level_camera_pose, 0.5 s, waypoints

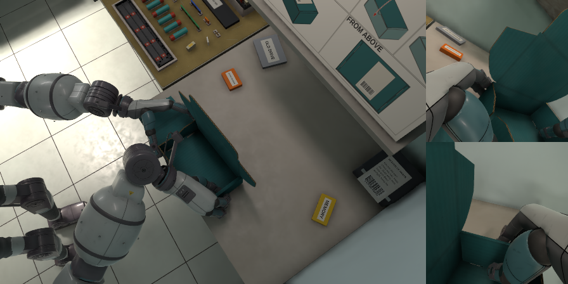R -38 906 164, 43 89 16, 59 -14 -80, 8, tips 22 43 153, 30 72 155, 6 71 155. L -156 893 329, 56 36 -75, -81 1 -59, 119, tips 22 14 150, 30 -135 148, 6 -135 152. Base. Camera 934, -6 94 33, 100 6 0
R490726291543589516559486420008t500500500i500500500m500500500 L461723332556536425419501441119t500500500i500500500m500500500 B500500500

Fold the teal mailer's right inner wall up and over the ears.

R490727291543589516559486420014t500497500i500504500m500504500 L461724332556536425420501440114t498471504i499519505m500520503
